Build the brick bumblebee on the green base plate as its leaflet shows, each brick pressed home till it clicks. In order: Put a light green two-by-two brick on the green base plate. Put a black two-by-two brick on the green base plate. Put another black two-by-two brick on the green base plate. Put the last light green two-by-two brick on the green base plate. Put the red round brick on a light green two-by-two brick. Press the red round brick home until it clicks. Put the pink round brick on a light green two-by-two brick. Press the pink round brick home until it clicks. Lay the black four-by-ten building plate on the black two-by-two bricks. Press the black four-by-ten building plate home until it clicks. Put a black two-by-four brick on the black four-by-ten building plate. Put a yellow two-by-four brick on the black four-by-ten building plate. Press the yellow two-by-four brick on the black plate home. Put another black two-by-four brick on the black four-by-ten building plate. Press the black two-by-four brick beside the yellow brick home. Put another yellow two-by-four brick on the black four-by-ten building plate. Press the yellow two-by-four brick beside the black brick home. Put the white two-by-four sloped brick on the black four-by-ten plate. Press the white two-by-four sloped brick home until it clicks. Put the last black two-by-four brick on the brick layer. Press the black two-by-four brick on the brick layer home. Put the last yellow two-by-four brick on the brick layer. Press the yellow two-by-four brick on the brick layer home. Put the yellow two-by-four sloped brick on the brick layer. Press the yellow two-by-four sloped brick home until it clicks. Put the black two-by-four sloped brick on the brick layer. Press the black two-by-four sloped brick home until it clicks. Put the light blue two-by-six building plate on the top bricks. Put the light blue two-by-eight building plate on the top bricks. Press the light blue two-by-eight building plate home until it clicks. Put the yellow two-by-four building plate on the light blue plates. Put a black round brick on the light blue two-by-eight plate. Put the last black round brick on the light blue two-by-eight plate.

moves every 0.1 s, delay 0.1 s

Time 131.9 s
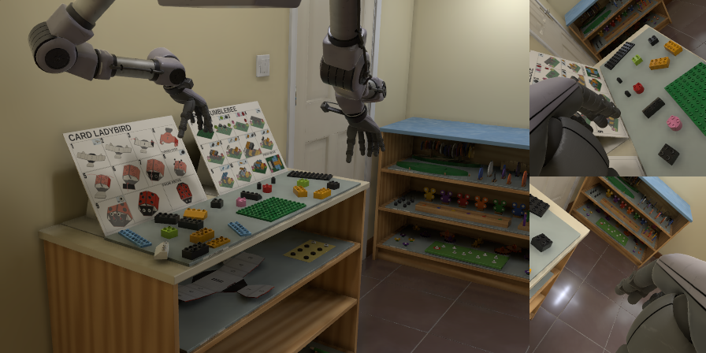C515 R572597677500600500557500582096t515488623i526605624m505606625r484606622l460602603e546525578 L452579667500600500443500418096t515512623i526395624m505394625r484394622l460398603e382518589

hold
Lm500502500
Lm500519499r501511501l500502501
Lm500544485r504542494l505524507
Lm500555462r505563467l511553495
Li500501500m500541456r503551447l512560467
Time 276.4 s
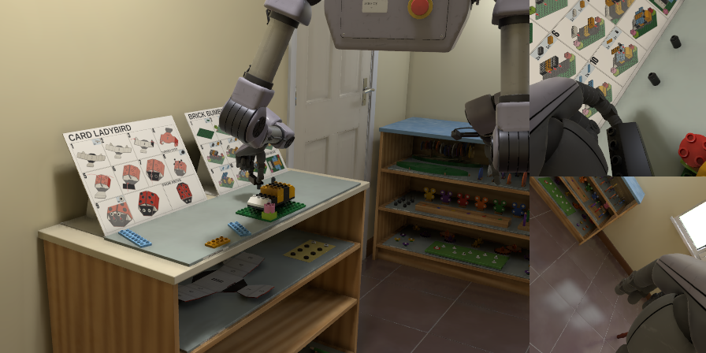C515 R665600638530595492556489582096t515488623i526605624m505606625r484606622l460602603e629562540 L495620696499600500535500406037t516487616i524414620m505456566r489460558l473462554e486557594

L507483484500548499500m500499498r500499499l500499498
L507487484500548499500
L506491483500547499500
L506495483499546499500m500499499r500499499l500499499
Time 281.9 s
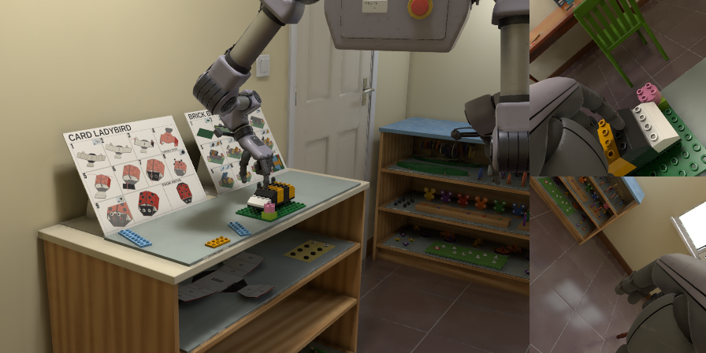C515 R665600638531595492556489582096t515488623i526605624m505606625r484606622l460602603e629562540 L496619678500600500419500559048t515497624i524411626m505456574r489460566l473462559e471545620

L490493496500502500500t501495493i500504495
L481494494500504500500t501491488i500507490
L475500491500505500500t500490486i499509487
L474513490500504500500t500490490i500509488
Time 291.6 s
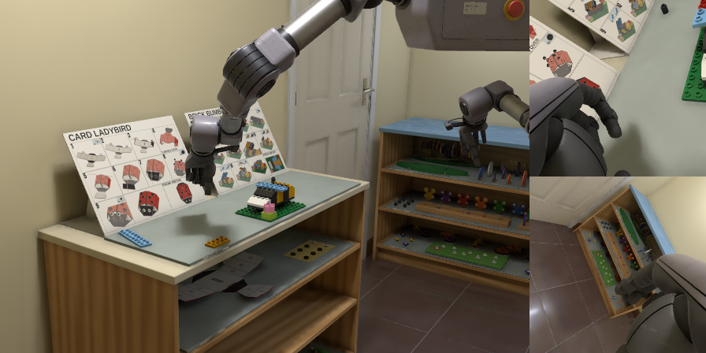C515 R662600692530595508507489599096t515488623i526605624m505606625r484606622l460602603e680562589 L460618641501600499529498404019t516477608i523430610m505457574r489460566l473463560e495527555

L456502466500459501500
L452502463500457501500
L449501461500454502500
L447502460500452502500
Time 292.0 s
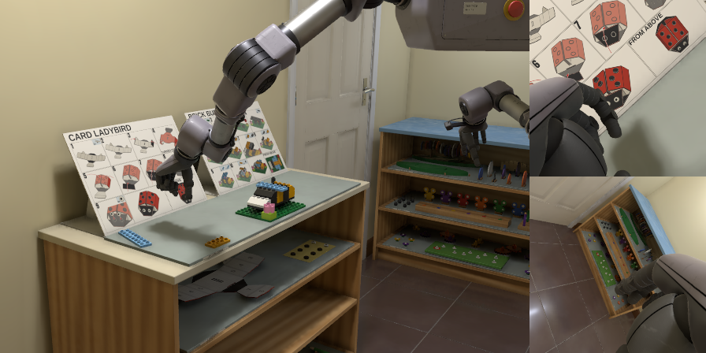C515 R662600692531595508507489599096t515488623i526605624m505606625r484606622l460602603e680562589 L442619628502600500577499436019t516477608i523430610m505457574r489460566l473463560e495525553

L449505462500453501500
L458515468499462501500
L473528478499475501500
L487533488499486501500
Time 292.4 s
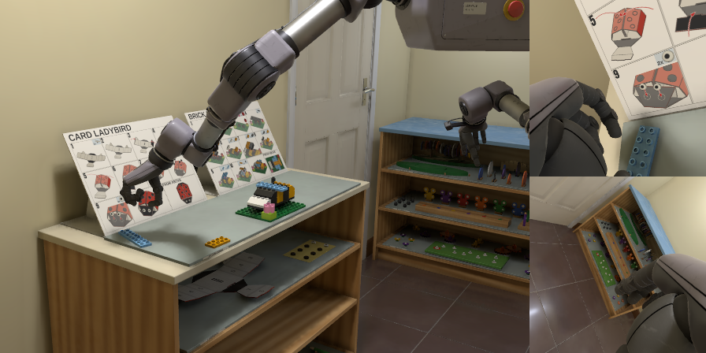C515 R662600692531595508507489599096t515488623i526605624m505606625r484606622l460602603e680562589 L421621612501600501600499493019t516477608i523430610m505457574r489460566l473463560e495530559

L497528497
L500517499
hold
hold
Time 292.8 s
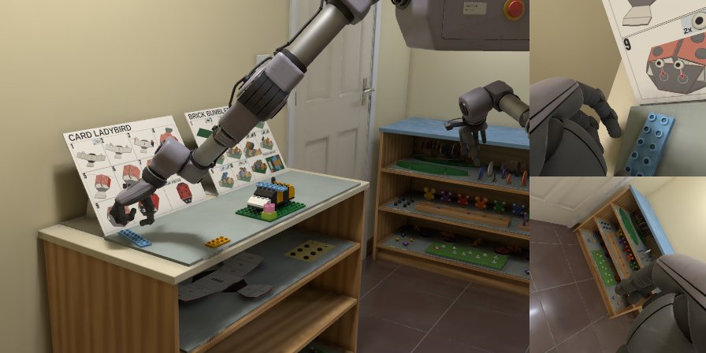C515 R662600692531595508507489599096t515488623i526605624m505606625r484606622l460602603e680562589 L418632610500600501600500506019t516477608i523430610m505457574r489460566l473463560e501541571

hold
L500510501
L500518501
L501518501
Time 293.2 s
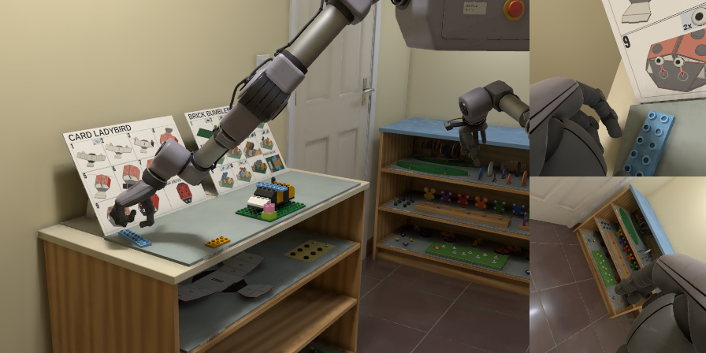C515 R662600692531595508507489599096t515488623i526605624m505606625r484606622l460602603e680562589 L418634609500600500600500506019t516477608i523430610m505457574r489460566l473463560e502542573

L501511500t500498500i500502500
L500506499t500495500i500505500
L500503500
Li500505500
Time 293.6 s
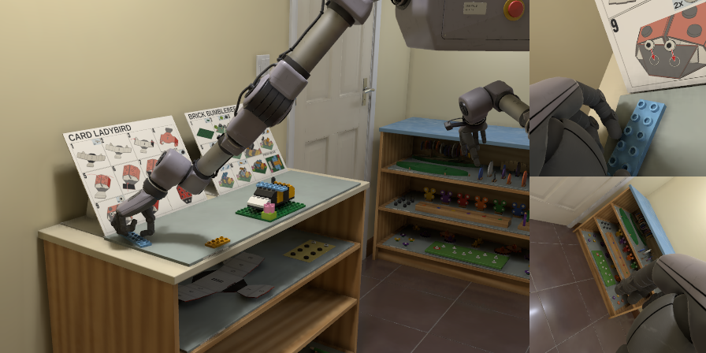C515 R662600692531595508507489599096t515488623i526605624m505606625r484606622l460602603e680562589 L418639609500600500600500506016t516475608i523432610m505457574r489460566l473463560e504546580

Lt500501500i500502499
Lt501496498i500506497m500500498r500500498l500500498
Lt501491496i499509495m500500497r500500497
L500496500t501490496m500500497l500500497
L501491501t501488496i499511496m500500497r500500497
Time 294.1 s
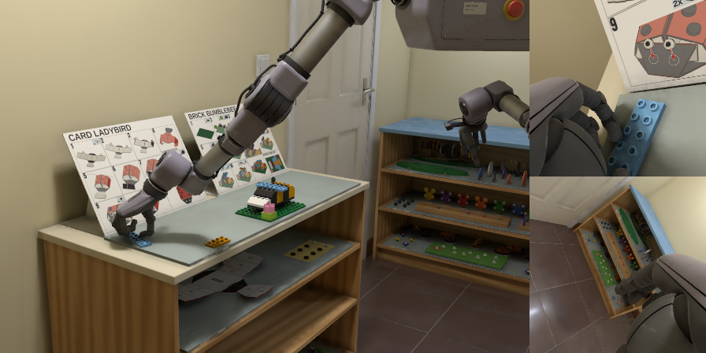C515 R662600692531595508507489599096t515488623i526605624m505606625r484606622l460602603e680562589 L418639610500600500600500506014t515475608i523434609m505456572r489460564l473463558e504546580

L507485505500499500500t502488496m500500497r500500497l500500498
L516481512500498500500m500500497l500500498
L530479523500497500500i499511495m500500497r500500497l500500498
L542479533500497499500
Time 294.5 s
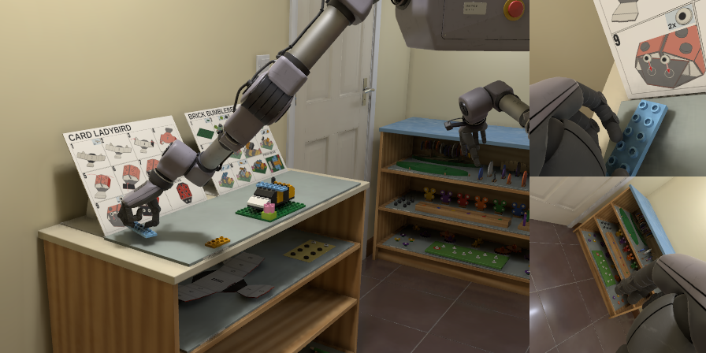C515 R662600692531595508507489599096t515488623i526605624m505606625r484606622l460602603e680562589 L423632613499600500600501508014t514475608i523435610m505456568r489460561l473462555e503543571

L550479539500496499500m500500497r500499497l500499498
L552479541500495499500
L553479542500495499500m500500497r500499498l500499498
L553479542500496499500
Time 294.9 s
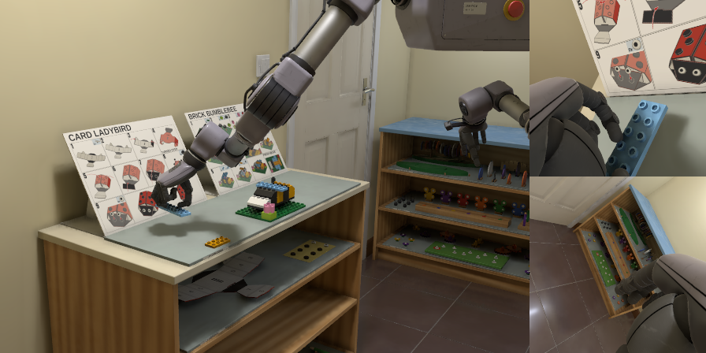C515 R662600692531595508507489599096t515488623i526605624m505606625r484606622l460602603e680562589 L444623629499600500599501514014t514475609i523435610m505456565r488459558l473462553e506544565

L552480542500496499500
L552482542500495499500t503488496m500499499r500499499l500499499
L554484543500495499500
L553488542500495499500
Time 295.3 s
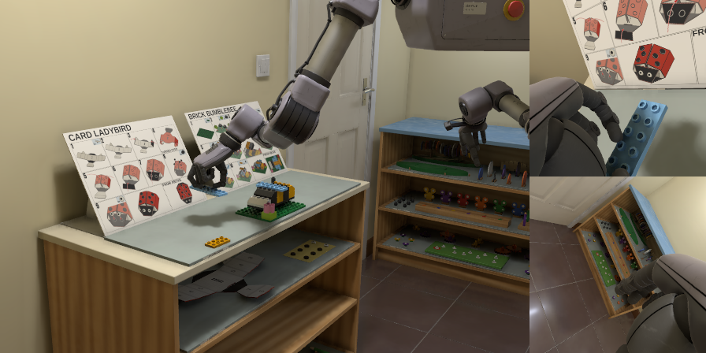C515 R662600692531595508507489599096t515488623i526605624m505606625r484606622l460602603e680562589 L466615646500600500598500521014t515475609i523435610m505456563r488458556l472461552e518554573

L552493542500496499500
L551498541500496500500
L552502541500496500500
L553505541500495499500
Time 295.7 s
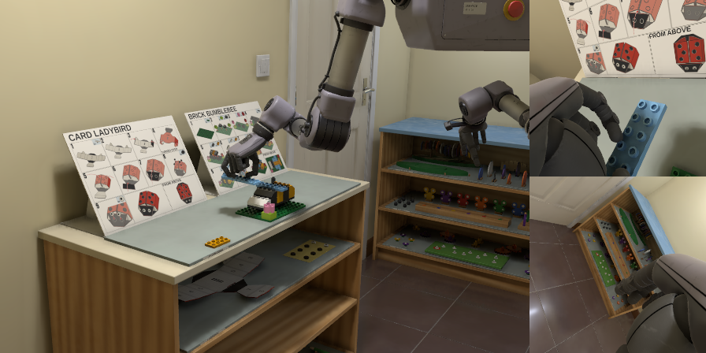C515 R662600692531595508507489599096t515488623i526605624m505606625r484606622l460602603e680562589 L488612663500600501596500527015t515475609i523435610m505455563r488458556l472460552e539563590

L551507540500495499500
L547510537500496500500
L536512528500497500500
L523512518
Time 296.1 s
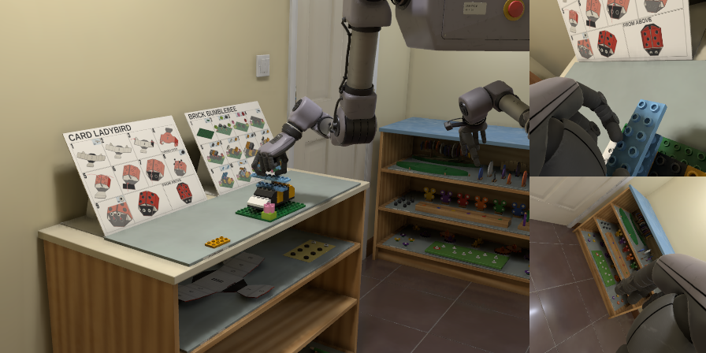C515 R662600692531595508507489599096t515488623i526605624m505606625r484606622l460602603e680562589 L509616679501600500594499533015t515475609i523435610m505455563r488458556l472460552e557563608

L510509508
L502506502
hold
hold
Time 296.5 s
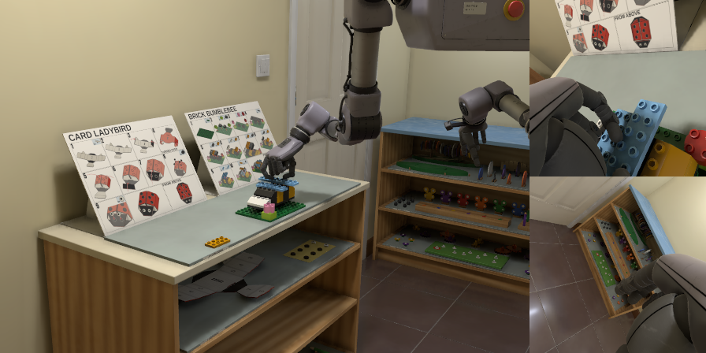C515 R662600692531595508507489599096t515488623i526605624m505606625r484606622l460602603e680562589 L513619682501600500594499534015t515475609i523435610m505455563r488458556l472460552e562561614

hold
L500501499500500501500
L500503499500501502500
L500503499
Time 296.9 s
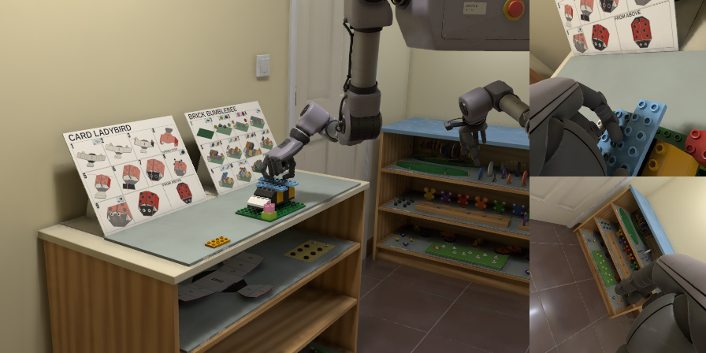C515 R662600692531595508507489599096t515488623i526605624m505606625r484606622l460602603e680562589 L513619682500600500594500534015t515475609i523435610m505455563r488458556l472460552e561561613

L499503499
L499505499
L500507499
L501505499
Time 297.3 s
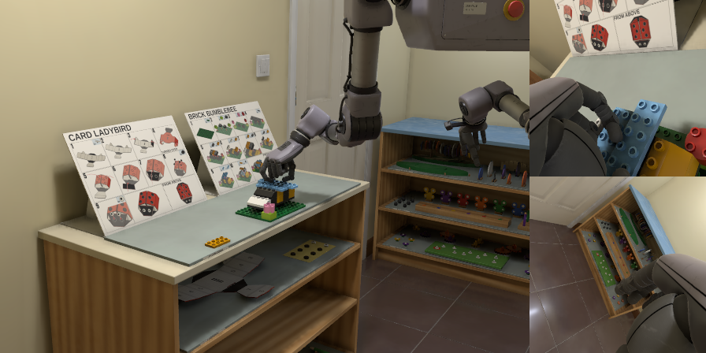C515 R662600692531595508507489599096t515488623i526605624m505606625r484606622l460602603e680562589 L513621682499600501594501533015t515475609i523435610m505455563r488458556l472460552e562562613

L501505499
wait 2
L501503499t502494498i500506498
L500501499t500500501i500501500
L500497500t500501500i500499500
L500493500t501497499i500502499m500501511r500502510l501502508
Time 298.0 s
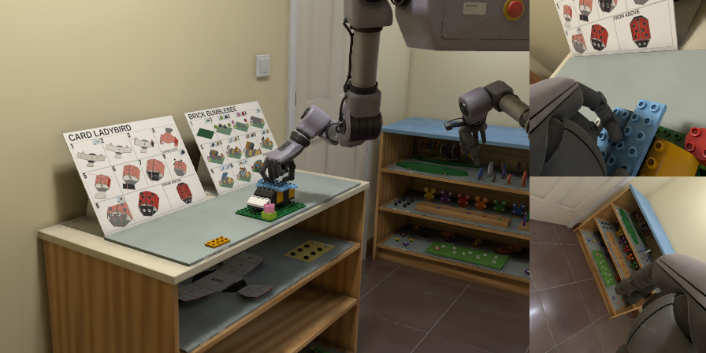C515 R662600692531595508507489599096t515488623i526605624m505606625r484606622l460602603e680562589 L513621682499600501594501533015t515475609i523435610m505455563r488458556l472460552e562562613

L500493501500497500500t501493498i499506498m500501509r500502508l500502506
L500497501499494499500t501489497i499510496m500500504r500501504l500500503
L500501501t500501501i500500501m500500503r500500503l500500502
L500503500t500500501i500499502m500500503
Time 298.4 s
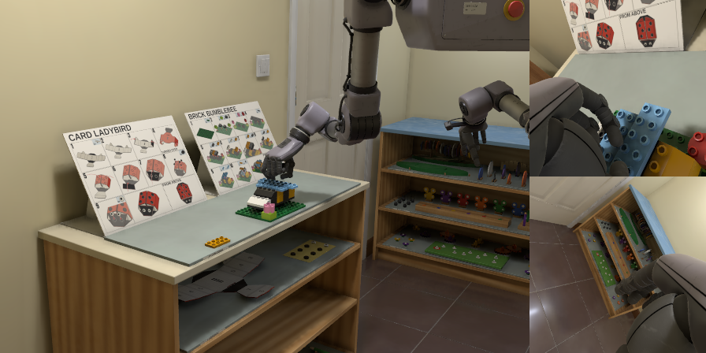C515 R662600692531595508507489599096t515488623i526605624m505606625r484606622l460602603e680562589 L513619682500600500592500538003t516467607i522442607m505456571r489460563l473462557e561561614

L501509498t500504501i500498502
L502514498t501497498i500505498m500500499r500500499l500500499
L503518497t500499501i500500501m500500501r500500501l500500501
L506523494t500498501i500500501m500500501r500501500
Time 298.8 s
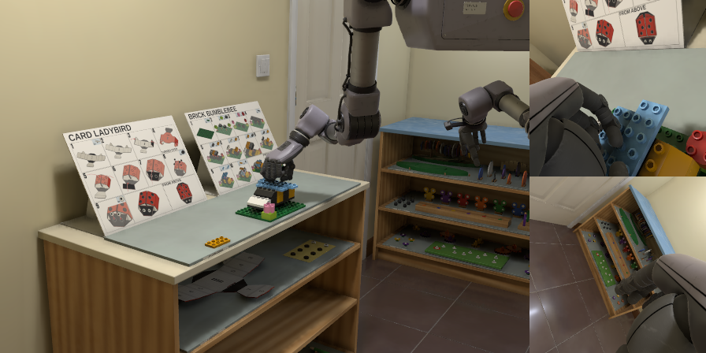C515 R662600692531595508507489599096t515488623i526605624m505606625r484606622l460602603e680562589 L512621682499600500592501538005t516469606i522442607m505457573r489460565l473462558e561561615

L506520494t501496501i500501501m500500498r500500498l500500499
L505518494t501493501i500505500
L503509496t501492501i499506500m500500497r500500497l500500497
L502499498m500500497r500500497l500500498
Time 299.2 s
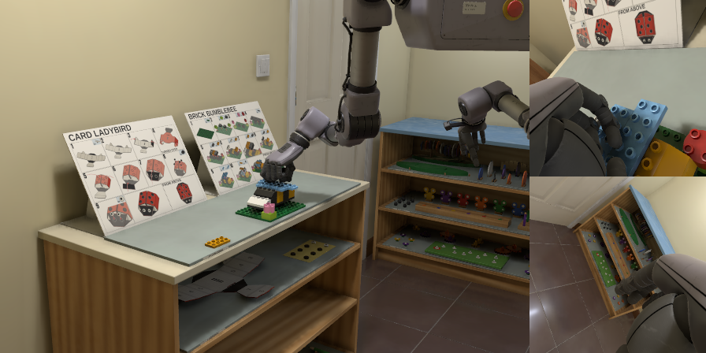C515 R662600692531595508507489599096t515488623i526605624m505606625r484606622l460602603e680562589 L513622682499600501592501538000t516466603i522445604m505457572r489460563l473462558e561561614

L499494498i500501501m500500497l500500498
L497491500t499500502i500498502m500500497r500500497l500500498
L499493502t499508503i501491504m500500505r500500505l500500504
L500497501t499508503l500500504
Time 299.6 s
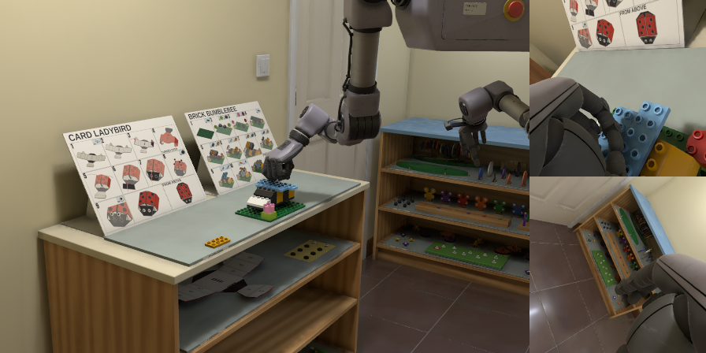C515 R662600692531595508507489599096t515488623i526605624m505606625r484606622l460602603e680562589 L513620682500600500592500538000t516461606i522446606m505457568r489460560l473462555e561561614

hold
Lt500502501
hold
R500500500
hold
L500499500
L500497500
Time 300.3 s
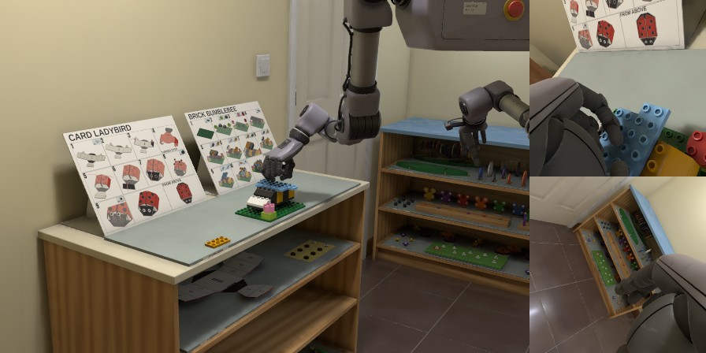C515 R662600692531595508507489599096t515488623i526605624m505606625r484606622l460602603e680562589 L513620682500600500592500538006t515468608i522439609m505457574r489460566l473462559e561561615

L500495500
L500495500t500501500
L498496494t500504500i500496500
L494498486t500508501i501493500
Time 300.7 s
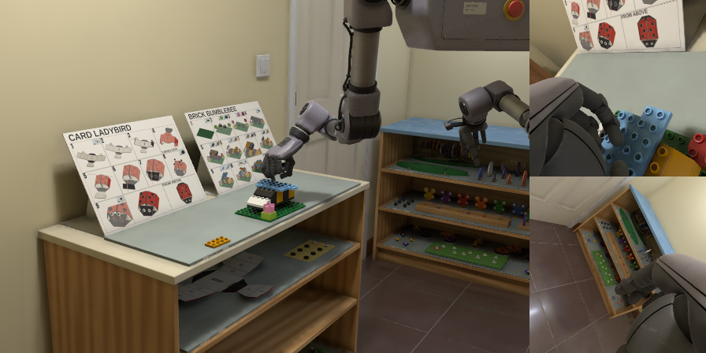C515 R662600692531595508507489599096t515488623i526605624m505606625r484606622l460602603e680562589 L513618682500600500592500538006t515468608i522439609m505457574r489460566l473462559e561561614

L486500472500501500500t500508501i501492500
L478500458500502500500t500505500
L474501448500502500500
L472501443500502500500
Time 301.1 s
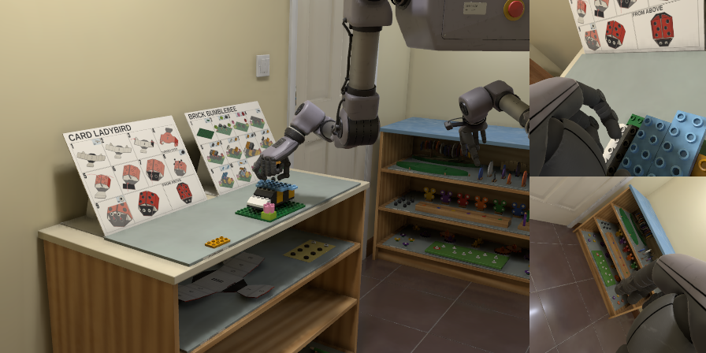C515 R662600692531595508507489599096t515488623i526605624m505606625r484606622l460602603e680562589 L507617671500600500593500537018t515476609i523431609m505457574r489460566l473462559e558564603

L471501443500502500500
L471501443
L471503443499502500500
L471507442
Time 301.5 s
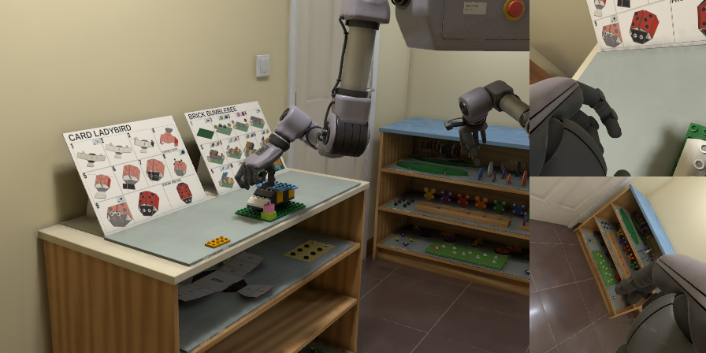C515 R662600692531595508507489599096t515488623i526605624m505606625r484606622l460602603e680562589 L495618648500600500594500534018t515477608i523430609m505457574r489460566l473462559e547564579

L472512443500502500500
L472515445
L472517445500502500500
L474518447500502500500
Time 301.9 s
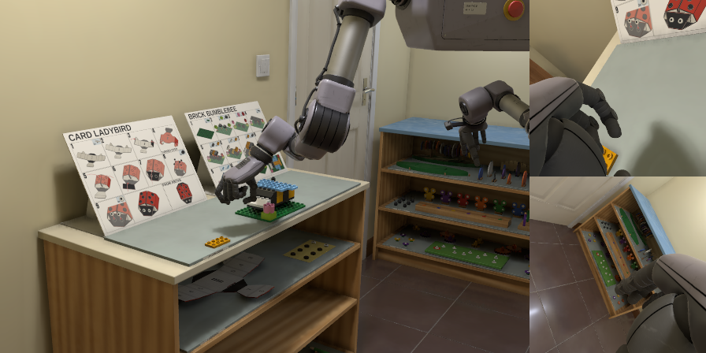C515 R662600692531595508507489599096t515488623i526605624m505606625r484606622l460602603e680562589 L483622623500600500595500532018t515477608i523430609m505457574r489460566l473462559e532554555

L479518457
L486518470500501500500
L493514486
L498510495
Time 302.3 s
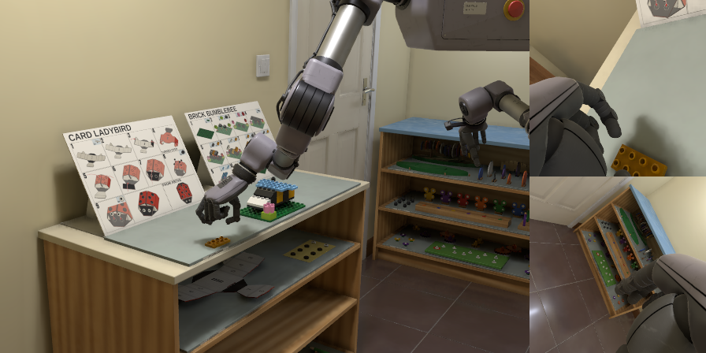C515 R662600692531595508507489599096t515488623i526605624m505606625r484606622l460602603e680562589 L474630605500600500596500530018t515477608i523430609m505457574r489460566l473462559e523544544

L500505500
hold
hold
L500509500
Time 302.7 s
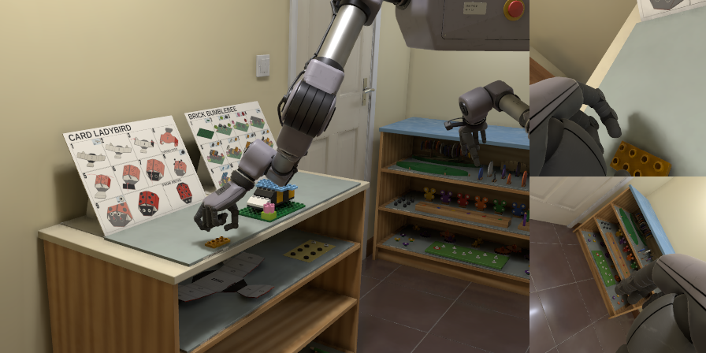C515 R662600692531595508507489599096t515488623i526605624m505606625r484606622l460602603e680562589 L473632604500600500596500529018t515477608i523430609m505457574r489460566l473462559e524545544

L500517500
L501517500
L500511500t500498500i500501500
L499506500t500495500i500505500
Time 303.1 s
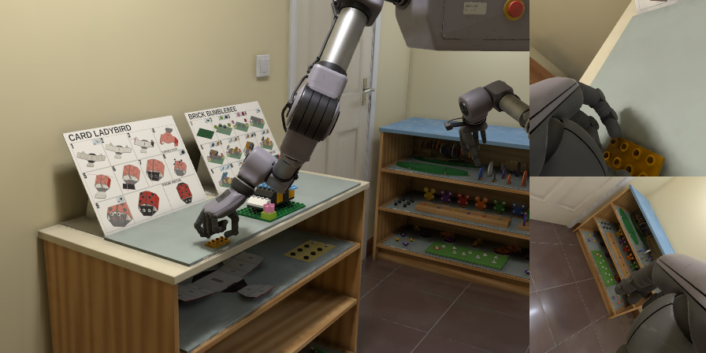C515 R662600692531595508507489599096t515488623i526605624m505606625r484606622l460602603e680562589 L473638604500600500596500529018t515477608i523430609m505457574r489460566l473462559e527548547

hold
L500501500i500505500
Lt500501499i500501499
Lt501497498i500505498m500500498r500500498l500500499
L501500500t501492496i499508496m500500497r500500497l500500497
L500494500t501490496i499509496m500500497
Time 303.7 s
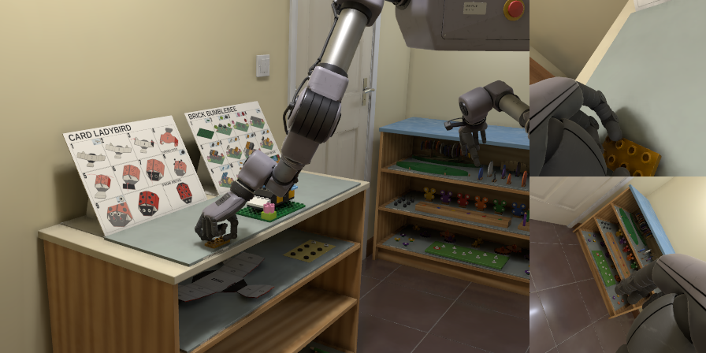C515 R662600692531595508507489599096t515488623i526605624m505606625r484606622l460602603e680562589 L473639604500600500596500529014t515475608i523434609m505456574r489460566l473462559e527549548

L501487500t501489496i499511496m500500497r500500497
L505479504500498500500m500500497r500500497l500500498
L511473510500495500500m500500497l500500498
L522470519500490500500t503489496m500500497r500500497l500500498
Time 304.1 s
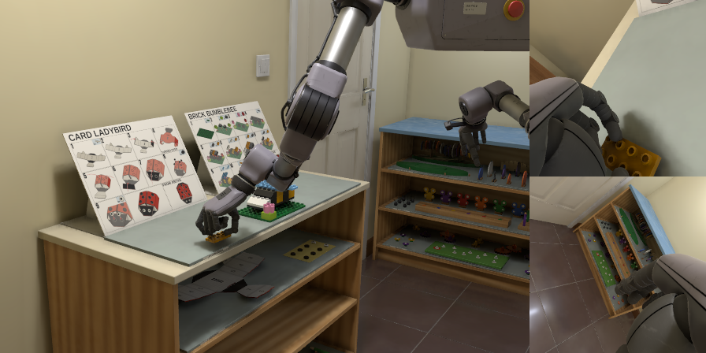C515 R662600692531595508507489599096t515488623i526605624m505606625r484606622l460602603e680562589 L474634604500600500595500531014t514474608i523434610m505456570r489460562l473462556e526546545

L531470527500486500500m500500497l500499498
L536474530500485499500
L536477529500485499500m500500497r500499498l500499498
L527483522500488500500
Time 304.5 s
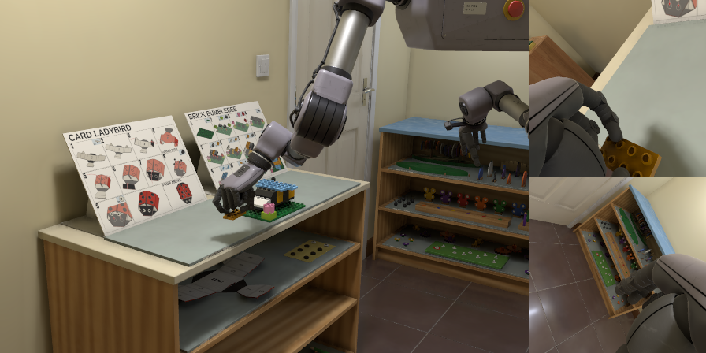C515 R662600692531595508507489599096t515488623i526605624m505606625r484606622l460602603e680562589 L486622614500600501588499547014t515474608i523434610m505456566r489460559l473462553e532552550

L518489516500492500500
L508496507m500499498r500499498l500499499
L502499502
hold
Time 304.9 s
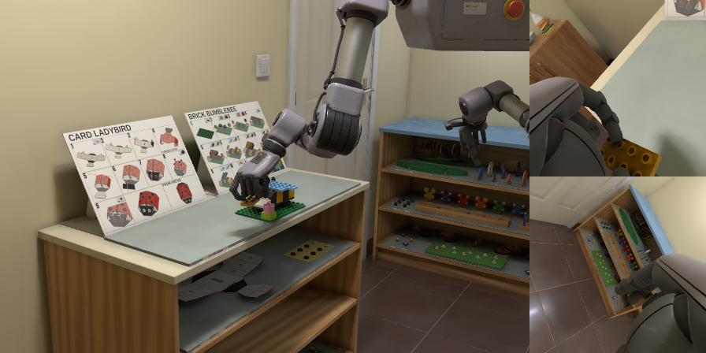C515 R662600692531595508507489599096t515488623i526605624m505606625r484606622l460602603e680562589 L494617621500600501582499557014t515474608i523434610m505456564r488459557l473461552e540557558

hold
B501500499
B508499490
B520496473
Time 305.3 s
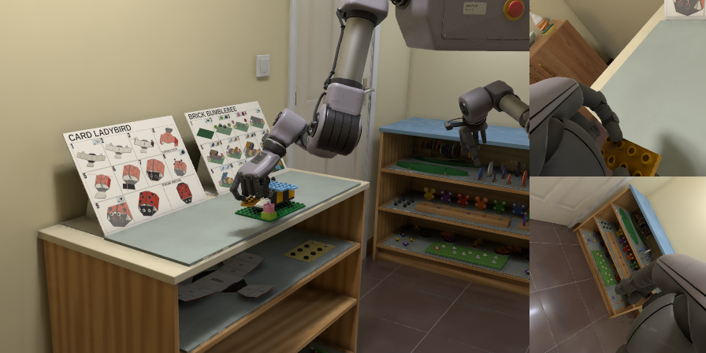C515 R662600692531595508508489599096t515488623i526605624m505606625r484606622l460602603e680562589 L494617621500600501582499557015t515474608i523434610m505455563r488458556l472460551e540557558

B533492454
B542490441
B545489438
B542490442
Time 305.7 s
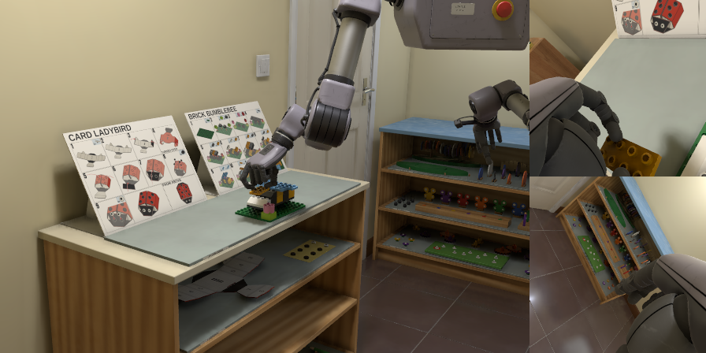C515 R678600699531595504521489597096t515488623i526605624m505606625r484606622l460602603e680562593 L501617653500600501589499545015t515474608i523434610m505455563r488458556l472460551e537557579

B535492452
B523495468
hold
hold
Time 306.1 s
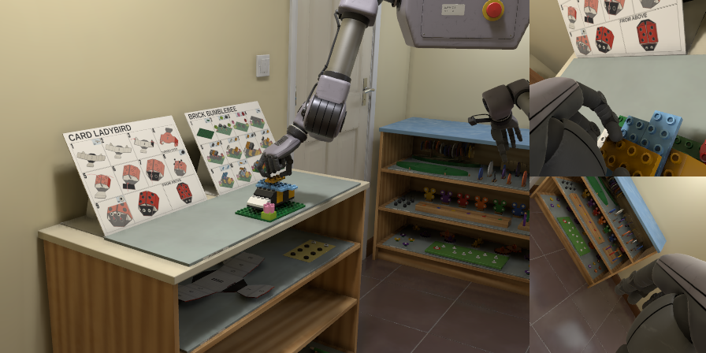C515 R692600705532595500533489594096t515488623i526605624m505606625r484606622l460602603e682562600 L511617681500600501594499533015t515474608i523434610m505455563r488458556l472460551e538557606

hold
hold
hold
hold
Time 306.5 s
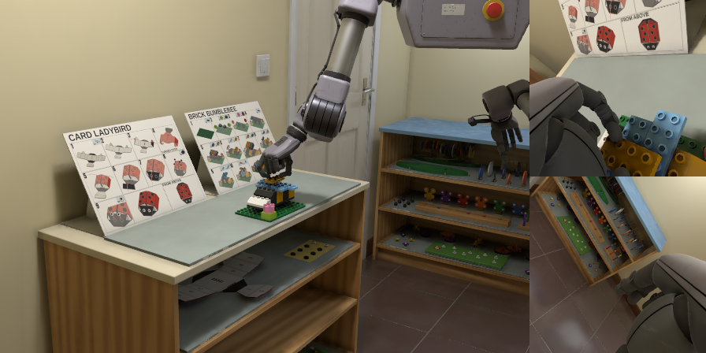C515 R691600704532595500533489594096t515488623i526605624m505606625r484606622l460602603e681562599 L510617679500600501594499534015t515474608i523434610m505455563r488458556l472460551e538557606

hold
L500503500500501501500
L500506499499501502500
L500505499499501502500
